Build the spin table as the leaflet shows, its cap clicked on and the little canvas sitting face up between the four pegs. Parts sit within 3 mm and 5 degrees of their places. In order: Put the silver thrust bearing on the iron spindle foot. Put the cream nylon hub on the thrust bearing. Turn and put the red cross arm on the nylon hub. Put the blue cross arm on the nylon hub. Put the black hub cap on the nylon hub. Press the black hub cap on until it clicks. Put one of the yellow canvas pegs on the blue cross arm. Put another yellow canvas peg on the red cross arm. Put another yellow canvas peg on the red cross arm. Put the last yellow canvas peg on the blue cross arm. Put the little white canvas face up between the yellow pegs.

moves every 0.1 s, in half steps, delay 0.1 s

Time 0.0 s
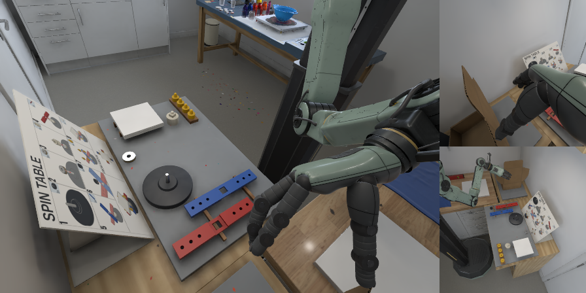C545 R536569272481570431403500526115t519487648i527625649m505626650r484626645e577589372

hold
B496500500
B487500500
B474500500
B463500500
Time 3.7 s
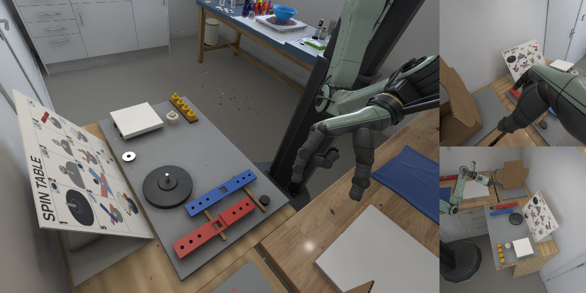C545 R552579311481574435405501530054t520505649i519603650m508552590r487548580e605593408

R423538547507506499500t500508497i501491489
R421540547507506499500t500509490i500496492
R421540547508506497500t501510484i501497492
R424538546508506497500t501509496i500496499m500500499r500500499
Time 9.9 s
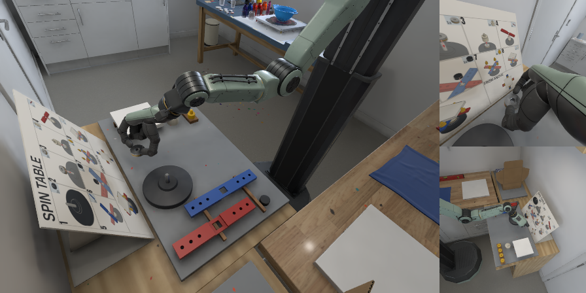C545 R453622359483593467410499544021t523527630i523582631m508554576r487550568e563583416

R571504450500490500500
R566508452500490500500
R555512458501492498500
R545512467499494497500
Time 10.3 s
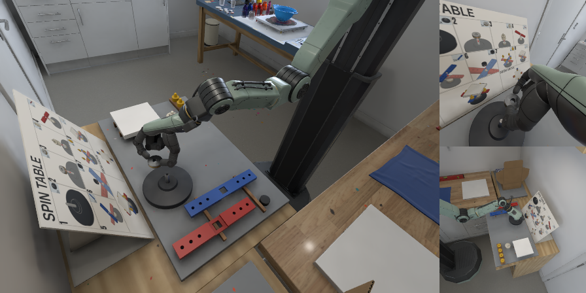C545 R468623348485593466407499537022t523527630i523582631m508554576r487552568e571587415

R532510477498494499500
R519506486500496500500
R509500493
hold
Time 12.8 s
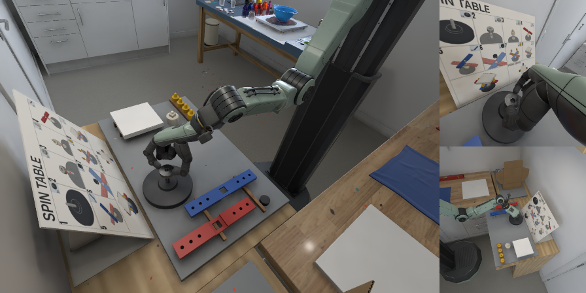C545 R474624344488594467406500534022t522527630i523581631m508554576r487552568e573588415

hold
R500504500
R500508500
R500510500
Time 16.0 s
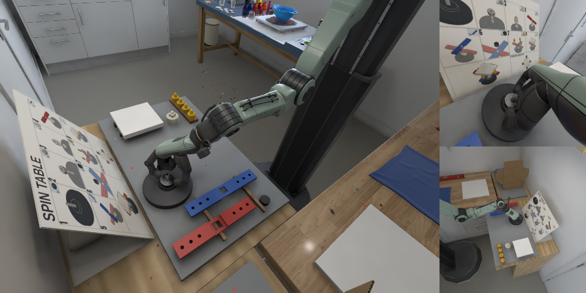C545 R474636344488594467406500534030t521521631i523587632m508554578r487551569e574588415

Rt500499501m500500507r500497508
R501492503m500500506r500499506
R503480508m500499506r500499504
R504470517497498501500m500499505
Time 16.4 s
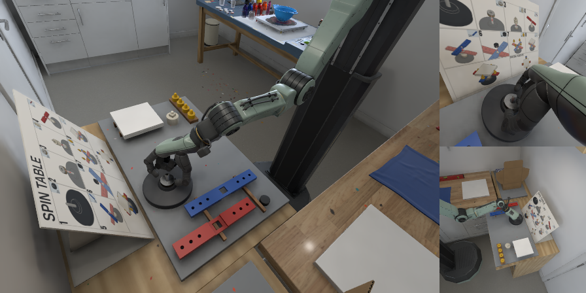C545 R474634344488594467406500534034t521520632i522592634m508554586r487549578e574588415

R503462528492496503500
R502464531488496503500
R498474530488498502500
R498486519490498502500
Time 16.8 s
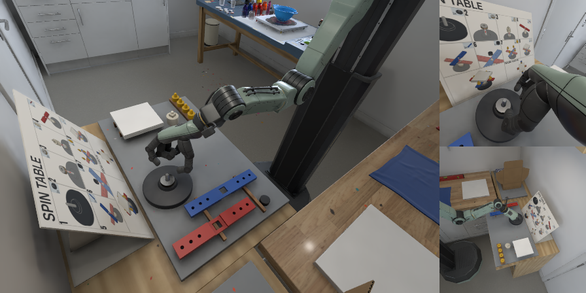C545 R475627350487591461405500532033t521520632i522592634m508553589r487548579e577592421

R499496508
hold
R501500498
hold
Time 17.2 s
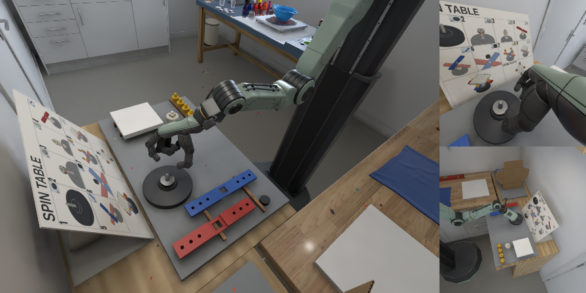C545 R474625351486590458405500531033t521520632i522592634m508553590r487548579e578593423

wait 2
Rt501498504i499503505
Rt502489512i498514513
Rt500478515i498525514
Rt498472511i499523509
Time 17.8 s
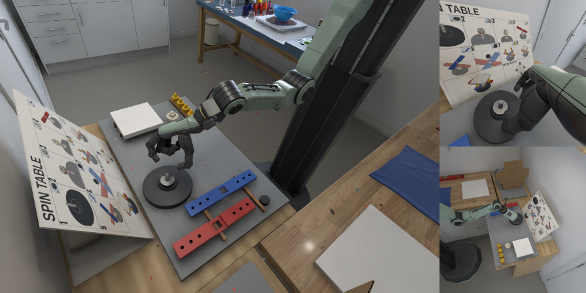C545 R474625351486590458405500531045t523513641i520603644m508553590r487548579e578593423

Rt501479504i501513503
Rt500490500i501507499
Rt498496499
hold
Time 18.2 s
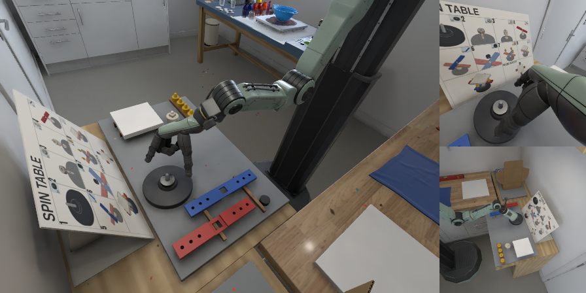C545 R474625351486590458405500531079t522489648i520621650m508553590r487548579e578593423

hold
hold
R499500523498498499500t500502500i500498500
R496500550496498500500t500505501i500494500
R493498571493498501500t500508501i500492500
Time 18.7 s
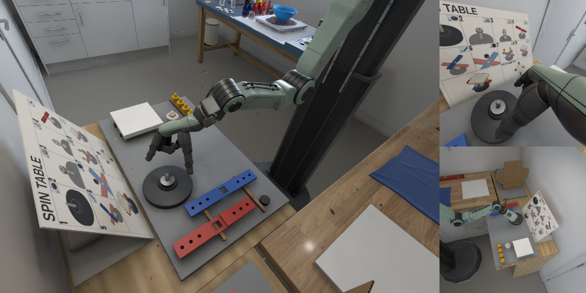C545 R474625355487589457405500530078t520488648i520619650m508553590r487548579e578593425

R494496585492498503500t500509501i500492499
R493498593492498503500t500510500i500491499
R493498597490498502500t500511500i500490500
R492498599490498502500t500511500i500490500
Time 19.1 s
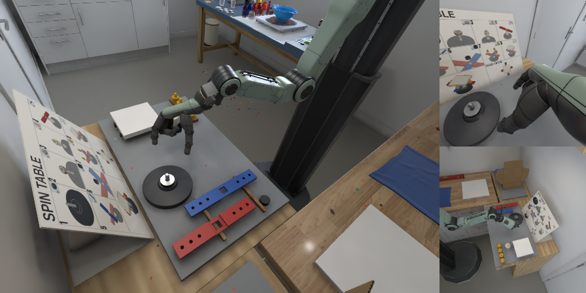C545 R473625374486586451404500529061t520500649i520607650m508553590r487548579e584598435

R492498601492498503500t500511500
R492498599492498503500t500510500i500495500
R492500599490498502500t500502500i500495500m500500499
R492498599490498502500i500499500m500499500
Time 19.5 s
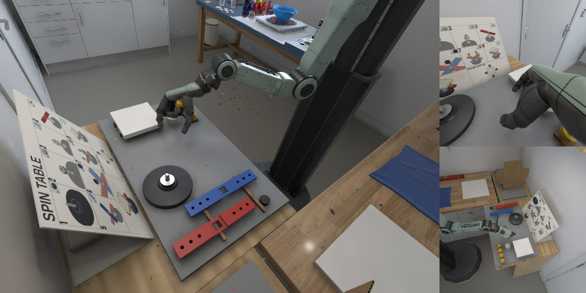C545 R471624399485581444404500526043t520513649i520598650m508553589r487548579e591600446

R494498600493498501500t500501500i500499500
R493498597493498501500t500503500i500498500
R493500593492498503500t500508500i500492500m500500498r500501498
R493500582493498501500t500502500i500501500m500501500r500500501
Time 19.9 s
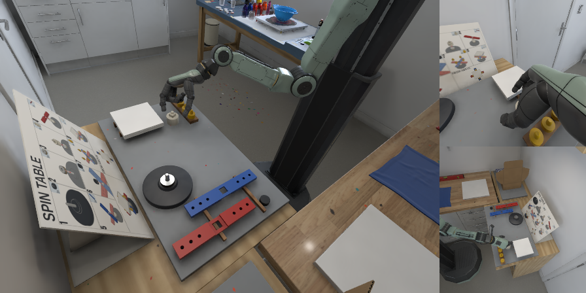C545 R469623420484577438403500524039t520515649i520594650m508552589r487548579e592601451

R496500566495498502500r500500501
R496500546497500501500m500500501
R497500532498500499500
R497500516
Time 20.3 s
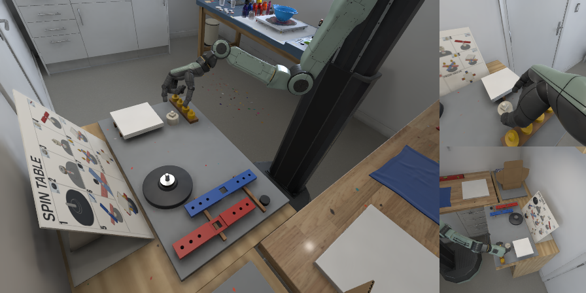C545 R468623432485575436403500523040t520515649i520597650m508552589r487548580e591601454

hold
R500500500
hold
R501502498
R498514488499500502500
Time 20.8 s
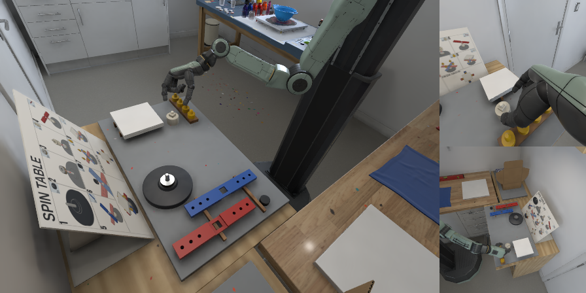C545 R468623432485575436403500523040t520515649i520597650m508552589r487548580e591601454

R496528479
R494538473
R495542472
R496538474
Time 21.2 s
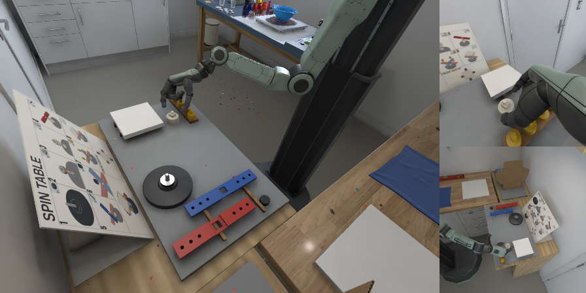C545 R467630428485575435403500523040t520515649i520597650m508552589r487548580e591601453

R497530481
R498520488
R499512493
R500506496
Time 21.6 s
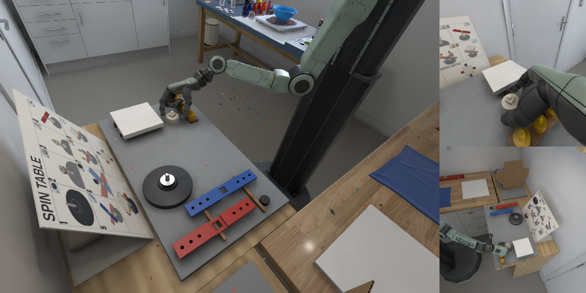C545 R467636424484575435403500523040t520515649i520597650m508552589r487548580e592601452

R499502497500502500500
R500500500
hold
hold
hold
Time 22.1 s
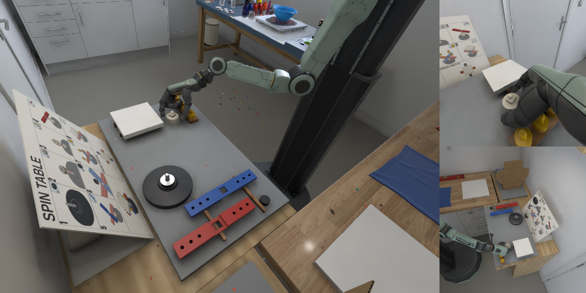C545 R466636423484575435403500524040t520515649i520597650m508552589r487548580e592601452

Rt500504500i500497500
Rt500508500i500493500
Rt500511500i500490500
Rt500511500i500489500
Rt500505500i500493500
Rt500502499i500497499r500500499
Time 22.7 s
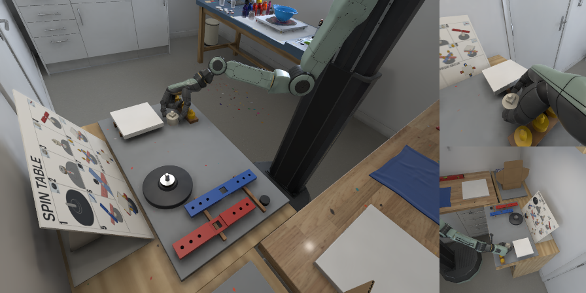C545 R466636423484575435403500524027t520525649i520589650m508552589r487548580e592601452

Rt501507498i501492498m500500497r500500497
Rt501513497i502487497m500500496r500500496
R500492500
R500478500t501515498i501486498m500500496r500500496
R501466492m500500496
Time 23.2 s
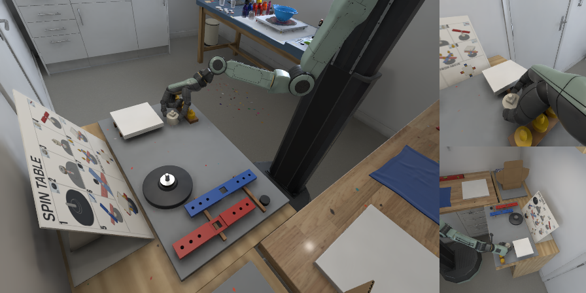C545 R467635423484575435403500524025t520526648i520587649m508552585r487548576e592601452

R505456474500504500500m500500496r500500497
R505446452500508500500t501514497m500500496r500501497
R509440432500512500500
R512438420500514500500m500500496r500501497
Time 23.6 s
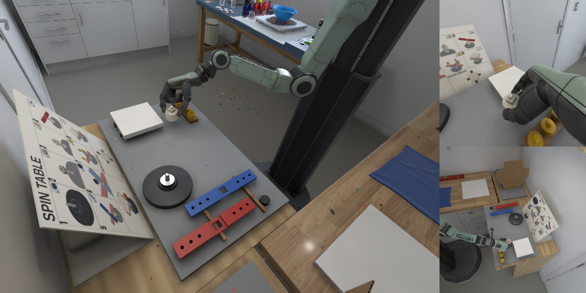C545 R467625416481575436404500529024t520526649i519587650m508552580r487549572e593601451

R512438416500514500500
R511450409498514499500i502485497m500501497r500501497
R512470401498514499500
R512486396500514500500
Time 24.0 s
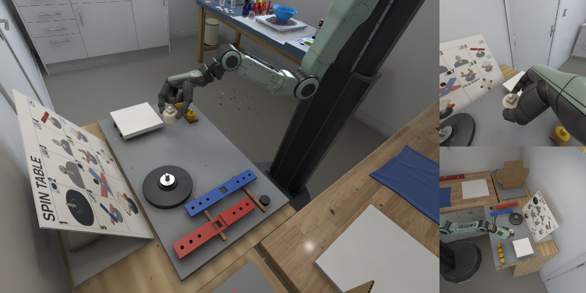C545 R470612393473575439409500541025t520526649i519587650m508553576r487550568e592601444

R513494393500514500500t500514497m500501500r500502499
R513500393497512501500
R513504394497512501500
R514510397500514500500
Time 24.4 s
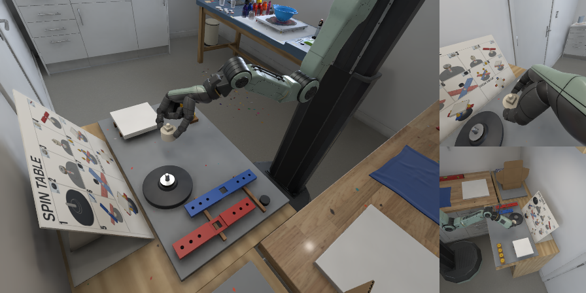C545 R472612370466574442414500551025t519526648i519587650m508554576r487552567e588599435

R512516401500514500500
R509520413500512500500
R508518430500510500500
R508514447498506499500
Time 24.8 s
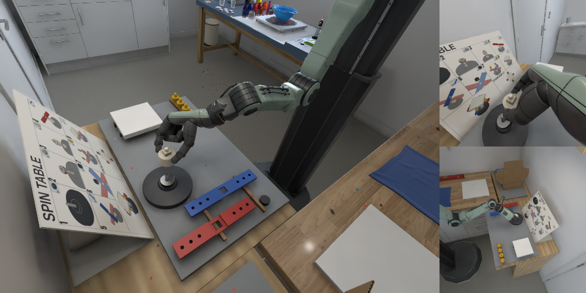C545 R474616352461574446419499558025t519526648i519587650m508554576r487552567e585596426

R506508466499504497500
R504504480
R501502492500500500500
hold
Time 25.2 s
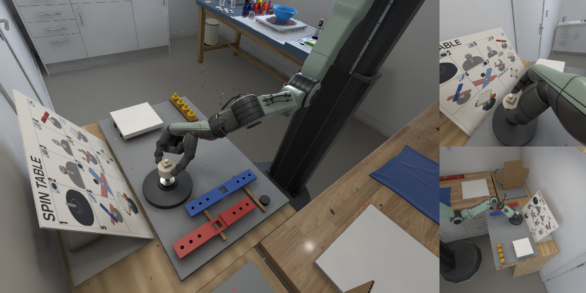C545 R475618345459574447421500561025t519526648i519587650m508554576r487552567e583594421

R500498500500500500500
hold
R500500500
R498502499
R498506499
R498508499
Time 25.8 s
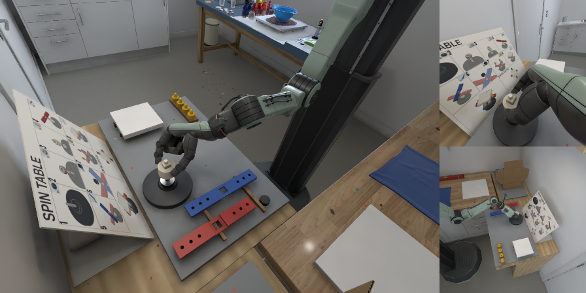C545 R475618345459574447421500561025t519526648i519587650m508554576r487552567e583594420

R500510500
R502508501
R502508501500502500500
R500510500
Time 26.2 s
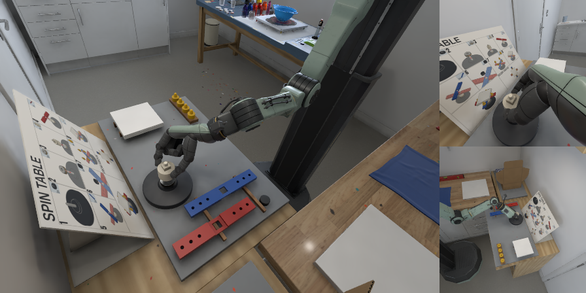C545 R475620345459574447421500561025t519526648i519587650m508554576r487552567e583594420

R500510500
R499508502
R499508502
R500510500
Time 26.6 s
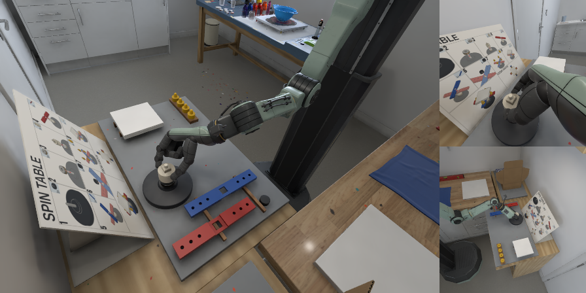C545 R475622345459574447421500562025t519526648i519587650m508554576r487552567e583594421

R500510500
R500510500
R502510501
R502508501
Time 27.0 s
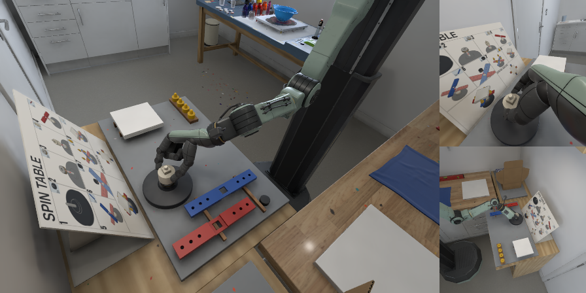C545 R475624345459574447421500562025t519526648i519587650m508554576r487552567e583594421

R500506500
hold
hold
Rt501510498i502489498
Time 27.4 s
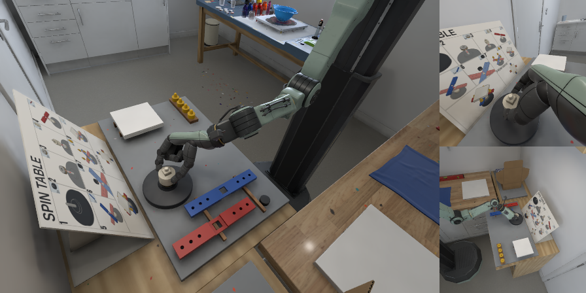C545 R475626345459574447421500562027t519525649i519588650m508554576r487552567e583594421

Rt500504500i500496500
Rt500499500i500501500
hold
Ri500501500
Rt500499500i500501500
Rt500497500i500503500
Rt500492500i500507500m500499504r500498504
Rm500500507r500497507
Ri500503500m500500507r500497508
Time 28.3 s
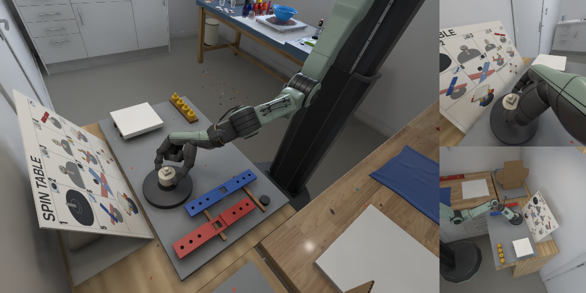C545 R475626345459574447421500562035t519519649i519594650m508553578r487551569e583594421

Rt501499500i500501500m500500507r500498507
Rm500499506r500499505
R502498501m500499505r500500504
R504488506
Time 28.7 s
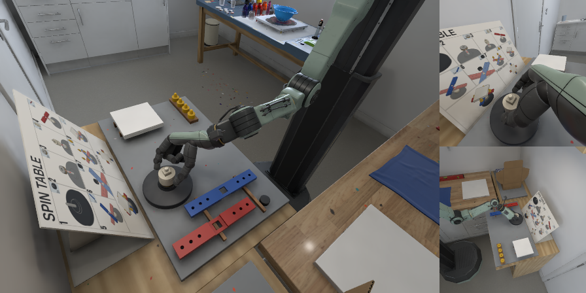C545 R475626345459574447421500562039t520517649i519596650m508553587r487548578e583594421

R509476510
R518464508502494501500m500500501
R526460500503490503500
R524468495505488504500
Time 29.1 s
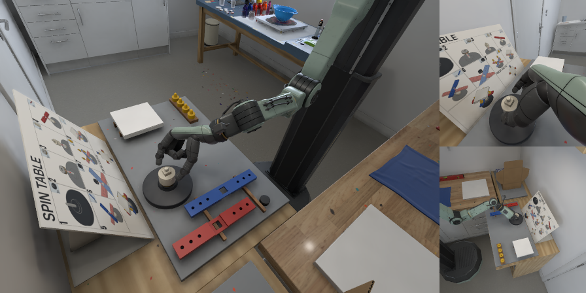C545 R478619346460575447419499559038t520517649i519596650m508553589r487548579e586595423

R519480491503488503500
R509490493
R501496498500498500500
hold
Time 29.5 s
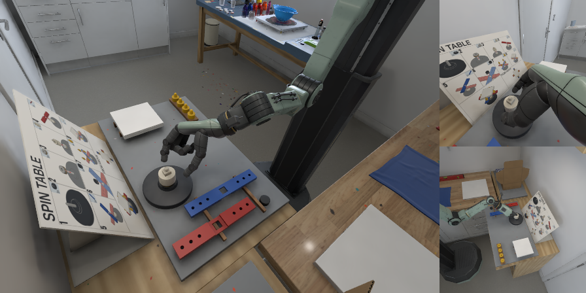C545 R482616345462575445416497554038t520517649i519596650m508553590r487548579e587596424

hold
hold
Rt500497501i501505501m500500505
Rt500488502i504514502m499502524
Rt500478501i506519501m498527549
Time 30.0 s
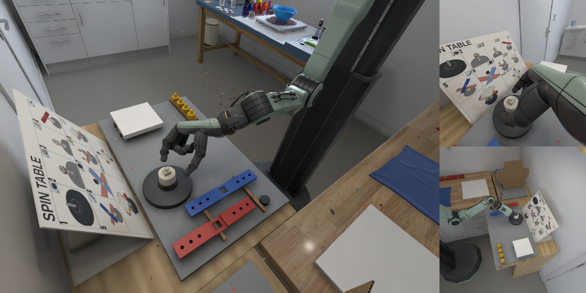C545 R481615345462575445416497554042t520515649i520599651m508552593r487548579e587596424

Rt500476498i507522498m500564552
Rt500483497i508516497m501562533
Rm502546510
Rm501520500
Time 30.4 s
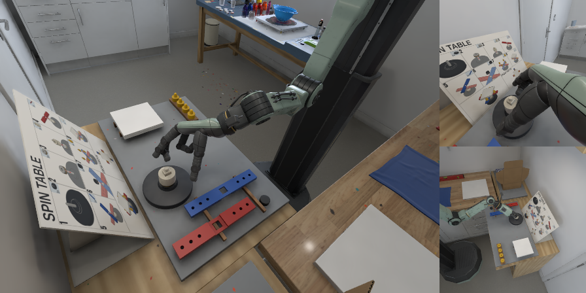C545 R481615345462575445416497554110t520489648i529624649m507613650r487548579e587596424

Ri501501500
R503500499502498501500t500501500i500495501m500498500
R506500496505488504500t500504501i500491501m500492500
R512500492506476507500t500508501i500489501m500489500
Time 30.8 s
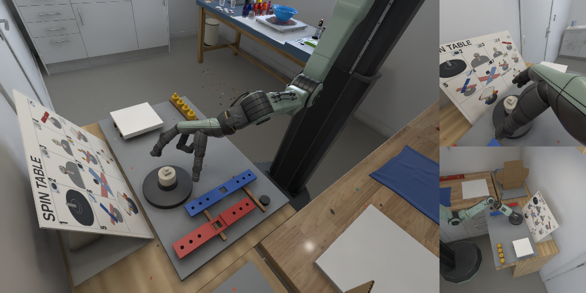C545 R482615344463575445415495552115t520488648i531622650m508623650r487548579e588596425

R517500490508466508500t500510501i500490500m500489500
R523500488510460511500t500511500i500490500m500489500
R524498484512454514500t500510500i500489500m500489500
R524500484514450513500t500510500i500489500m500489500
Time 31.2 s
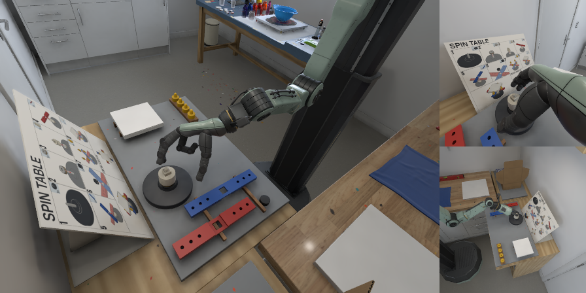C545 R486616342473577442405486526089t520501649i531608650m508609650r487548579e591598430

R525498482512450512500t500511500i500489500m500489500
R524498484512452514500t500511500i500490500m500489500
R524498484512452514500t500510500i500496500m500495500
R525498482512452512500t500499500m500499500
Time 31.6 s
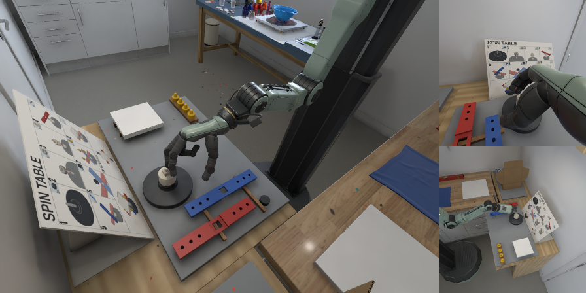C545 R492615338485581443403476492065t520512649i531596650m508596650r487548579e591599433

R526498481512450512500t500498500i500499500m500499500
R526498481512450512500t500501500i500498500
R526498481512450512500t500505500
R526498481512448512500t500505500
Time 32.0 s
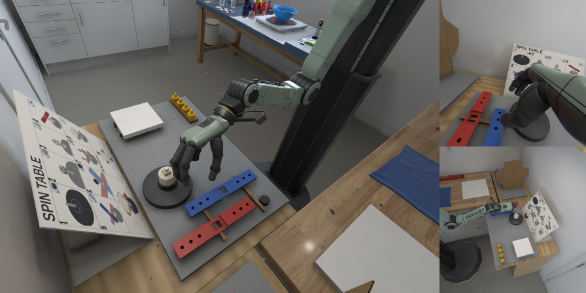C545 R499615334498586449419469450060t520515649i531593650m508594650r487548579e587598432

R527500479514448513500i500498500m500498500
R527498479514448513500t500508499i500495499m500495499r500500498
R528500480512448512500t500501500i500500499m501500500r500500501
R527502479512450512500i500502500m500501500r500500501
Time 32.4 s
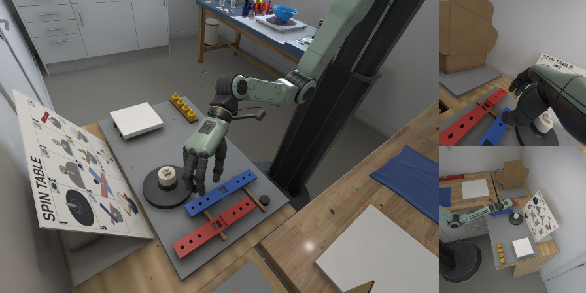C545 R505615330507591460448469420049t520522649i531590650m508590649r487548579e579594427

R527504479514450513500
R526506481515448511500m500501500
R525512482515448511500
R523516482514450513500
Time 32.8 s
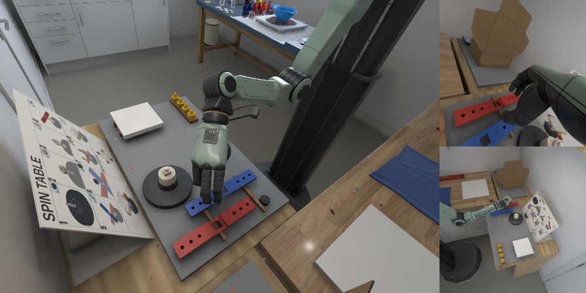C545 R510617326510595472481474405054t520520649i531593650m508592650r487548580e572590422

R523518482514450513500
R525518482514450513500
R524520484514452513500
R522520483514452513500
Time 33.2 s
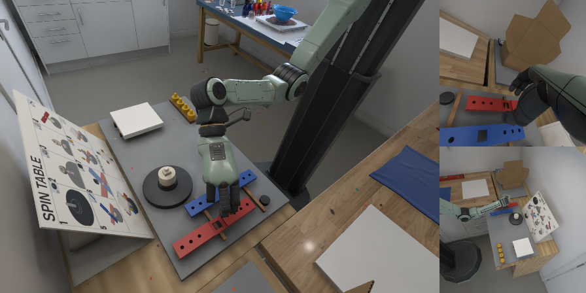C545 R516622323508599488526486404054t520519649i531593650m508593650r487548580e564581410

R519516486513458510500
R515512489509466508500
R512510492506474507500
R509506495505482504500
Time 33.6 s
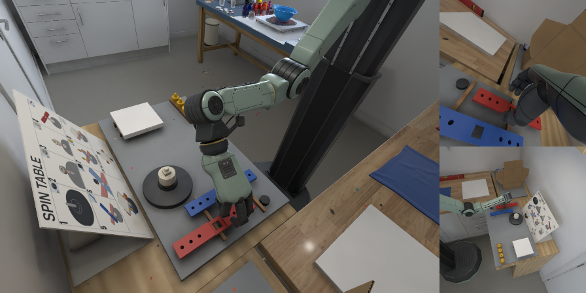C545 R520625320503600497552496415054t520519649i531593650m508593650r487548580e561575404

R506502496504492502500
R503500499502498501500
hold
hold
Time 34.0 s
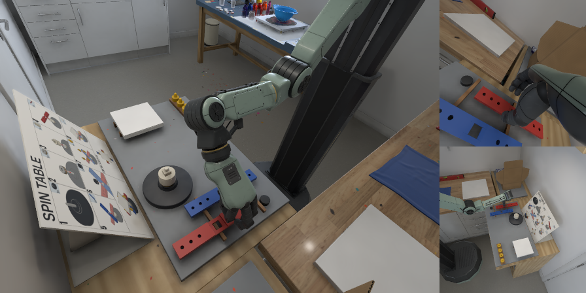C545 R521626320500600500560500420054t520519649i531593650m508593650r487548580e560573401

R497520501
R497542501
R497546501497500501500
R497538501
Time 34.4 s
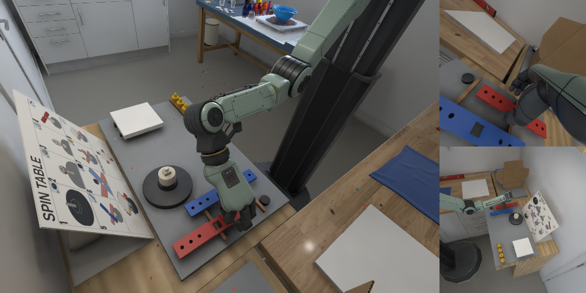C545 R521632320501600500559500420054t520519649i531593650m508593650r487548580e560573401

R499528502
R500518500
hold
hold
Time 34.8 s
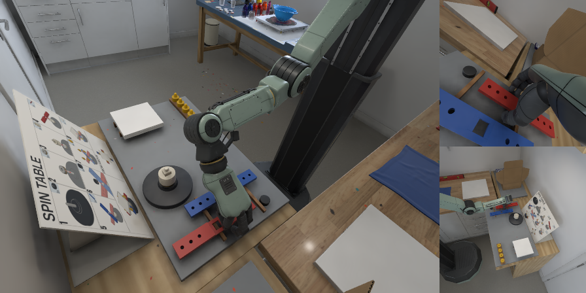C545 R520637320500600499559499420054t520519649i531593650m508593650r487548580e560573401

R500500500
hold
Rt500502500i500498500m500498500
Rt500506500i500495500m500495500
Rt500509500i500492500m500492500
Rt500511500i500490500m500490500
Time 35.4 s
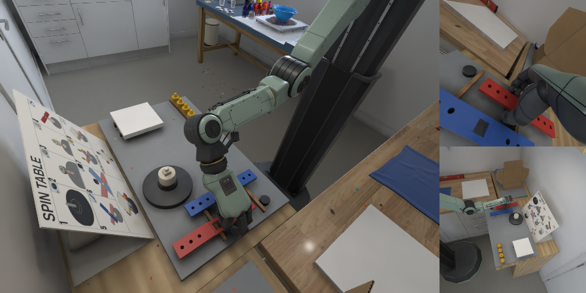C545 R520638320500600499559499420048t520523649i531590650m508589650r487548580e560573401

Rt500511500i500489500m500489500
Rt500501500i500499500m500499500
Rt501513496i499496498m500496497r500500498
Rt502526492i499491497m499491495r500500496
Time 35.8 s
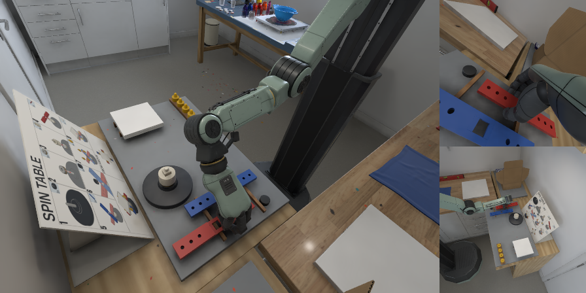C545 R520637320500600499559499420037t520527650i531583650m508584650r487548580e560573401

R500498500t503531490i498487496m499487495
R500486500t502528491i498486496m499486495r500500496
R500474500500502500500t503529491i498484496m499484495r500500497
R495466502500508500500r500500497
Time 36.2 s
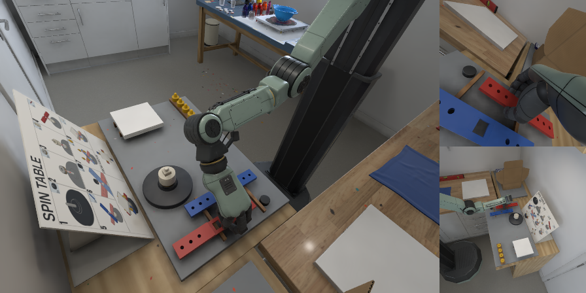C545 R520636320500600499559499419034t520531648i530584649m508584649r487549575e560573401

R489462504500516500500r500500497
R484460506500526500500
R481462509500532500500t502530490r500501497
R481464509500534500500
